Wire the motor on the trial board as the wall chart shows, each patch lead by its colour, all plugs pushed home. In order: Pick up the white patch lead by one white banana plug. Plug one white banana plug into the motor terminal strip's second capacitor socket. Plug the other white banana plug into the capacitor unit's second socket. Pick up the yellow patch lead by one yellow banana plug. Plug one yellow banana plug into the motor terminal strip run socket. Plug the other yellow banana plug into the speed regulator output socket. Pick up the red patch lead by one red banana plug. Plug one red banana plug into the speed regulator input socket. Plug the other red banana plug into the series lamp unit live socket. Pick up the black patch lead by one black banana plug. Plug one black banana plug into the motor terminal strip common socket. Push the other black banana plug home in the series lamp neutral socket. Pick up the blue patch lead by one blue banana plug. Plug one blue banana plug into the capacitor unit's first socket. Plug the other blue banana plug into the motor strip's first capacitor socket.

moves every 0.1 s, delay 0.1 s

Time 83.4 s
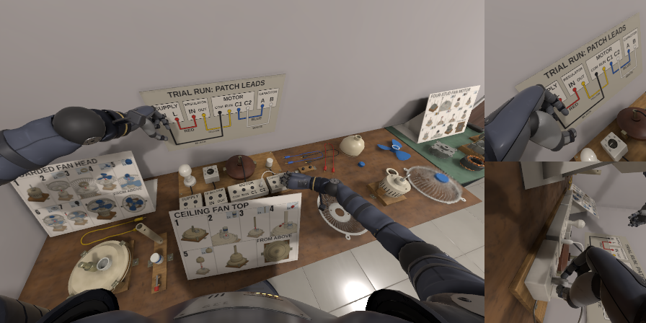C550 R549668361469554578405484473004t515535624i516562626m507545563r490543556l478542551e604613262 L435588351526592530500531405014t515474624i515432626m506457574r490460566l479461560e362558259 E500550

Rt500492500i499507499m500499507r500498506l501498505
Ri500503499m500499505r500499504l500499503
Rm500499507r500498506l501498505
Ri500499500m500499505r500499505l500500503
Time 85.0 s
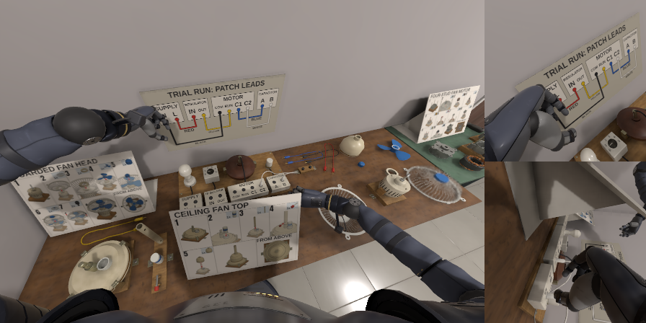C550 R556663337471555578404484475014t515527625i515568625m506543574r490540566l479540560e616607239 L435588352526592530500531405014t515474624i515432626m506457574r490460566l479461560e362558260 E500550

hold
hold
R500490502498502500500
R500481507495505499500
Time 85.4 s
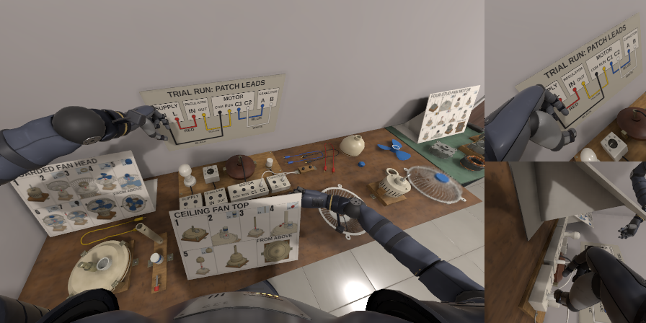C550 R556663337470556577405483474014t515527625i515568625m506543574r490540566l479540560e615609238 L435587351526592530500531405014t515474624i515432626m506457574r490460566l479461560e362558260 E500550

R499477515492507496500
R497476523491509495500
R496475526491511496500
R495475525491512498500
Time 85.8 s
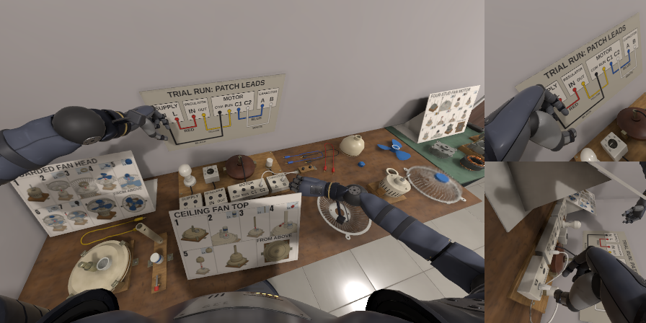C550 R556653344482566573402487488014t515527625i515568625m506543574r490540566l479540560e621600246 L435587351526592530500531405014t515474624i515432626m506457574r490460566l479461560e362558260 E500550

R496475521491513502500
R496476516492514505500e505478520
R496476512492514507500
R497475509492515509500
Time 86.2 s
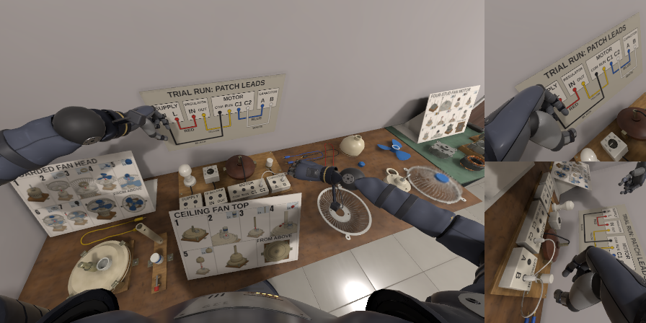C550 R555643353494574567402483509014t515527625i515568625m506543574r490540566l479540560e624590257 L435587351526592530500531405014t515474624i515432626m506457574r490460566l479461560e362558260 E500550

R498475505493515511500
R499474503493515512500
R501472501492517513500
R502470500491518514500
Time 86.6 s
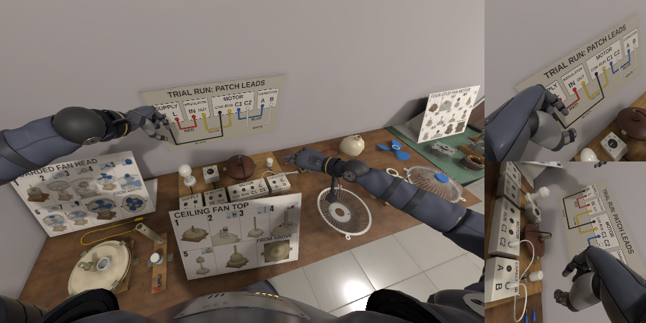C550 R554632355495580559411470533014t515527625i515568625m506543574r490540566l479540560e626586258 L435588351526592530500531405014t515474624i515432626m506457574r490460566l479461560e362558259 E500550

R502467499490519515500
R503466498490519516500
R504465498490520516500
R505465497490520516500
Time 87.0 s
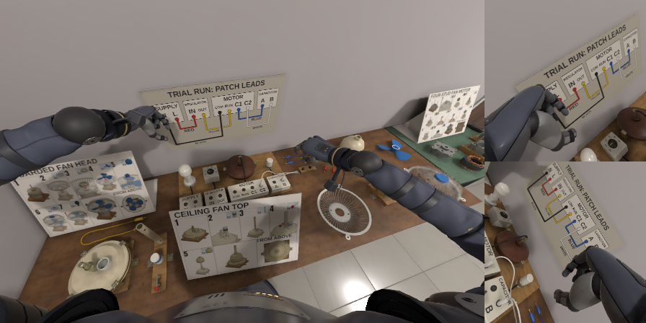C550 R555618354491587549433459561014t515527625i515568625m506543574r490540566l479540560e626587254 L435588351526592530500531405014t515474624i515432626m506457574r490460566l479461560e362558259 E500550

R505465497490520516500
R506465497490519515500
R506464497489519515500
R506465498489519514500
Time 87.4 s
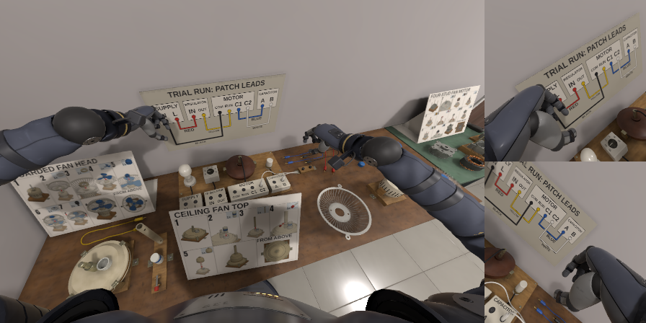C550 R557602352484591539465458583014t515527625i515568625m506543574r490540566l479540560e625589254 L435588351526592530500531405014t515474624i515432626m506457574r490460566l479461560e362558260 E500550

R506470498491518512500
R506475498492515510500
R504481499493511508500
R503487500495508506500
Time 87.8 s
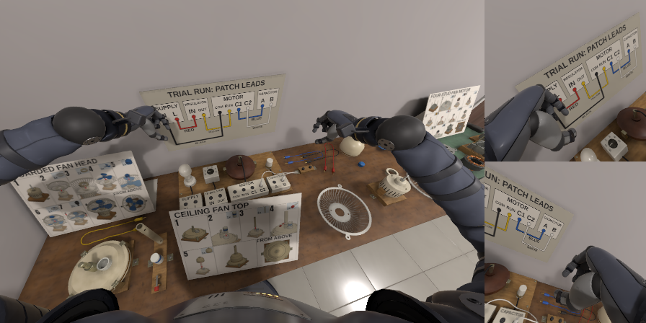C550 R560590351476592532494466594014t515527625i515568625m506543574r490540566l479540560e624588259 L435588351526592530500531405014t515474624i515432626m506457574r490460566l479461560e362558260 E500550

R501494500497505503500
hold
hold
hold
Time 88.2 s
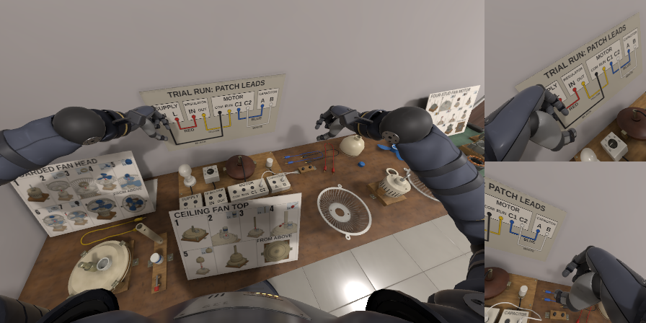C550 R560587351474592530501469595014t515527625i515568625m506543574r490540566l479540560e623588262 L435588351526592530500531405014t515474624i515432626m506457574r490460566l479461560e362558259 E500550

B500500502
B500500507
B500500515
B500500523
L498500499 B500500530
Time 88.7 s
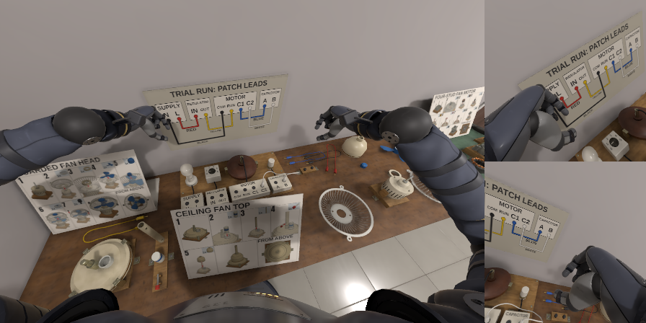C550 R560587351474592530501469595014t515527625i515568625m506543574r490540566l479540560e623588262 L435587351526592530500531405014t515474624i515432626m506457574r490460566l479461560e362558260 E500550

B500500538
R499500500 B500500545
B500500551
R499500500 L499500500 B500500556
